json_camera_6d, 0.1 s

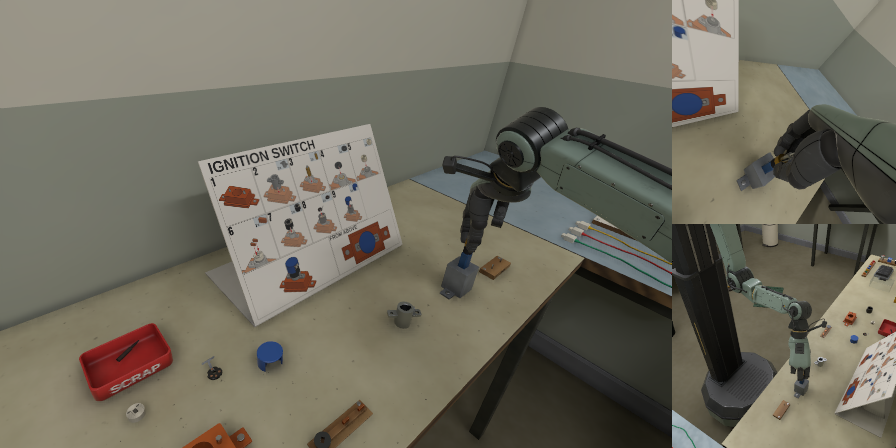R 266 31 717, -9 88 47, 31 -42 85, 8, tips 18 43 148, 31 71 150, 8 70 150, -13 52 68. Base. Camera 508, 7 -85 -52
{"arm": {"position": [0.266, 0.031, 0.717], "rotation": [-0.947, -0.221, 0.234, 0.310, -0.424, 0.851], "gripper": 0.008, "thumb": [0.018, 0.043, 0.148], "index": [0.031, 0.071, 0.150], "middle": [0.008, 0.070, 0.150], "ring": [-0.013, 0.052, 0.068]}, "base": [0.000, 0.000, 0.000]}

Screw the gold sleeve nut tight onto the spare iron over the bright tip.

{"arm": {"position": [0.265, 0.030, 0.717], "rotation": [-0.809, -0.347, 0.475, 0.580, -0.337, 0.742], "gripper": 0.000, "thumb": [0.022, 0.062, 0.142], "index": [0.029, 0.062, 0.147], "middle": [0.008, 0.062, 0.146], "ring": [-0.013, 0.052, 0.068]}, "base": [0.000, 0.000, 0.000]}
